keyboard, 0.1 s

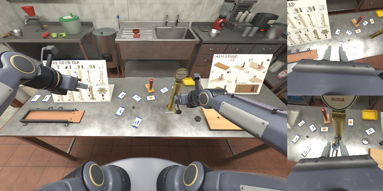R 194 447 379, -18 74 65, 97 2 25, 29. L -266 325 339, 16 78 60, 97 0 -26, 24. Base. Head 0 49. Camera 658, 0 75 66, 100 0 0

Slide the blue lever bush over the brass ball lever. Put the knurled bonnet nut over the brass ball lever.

R> d2 r4 s4 z31 L> d6 f3 w5 z30
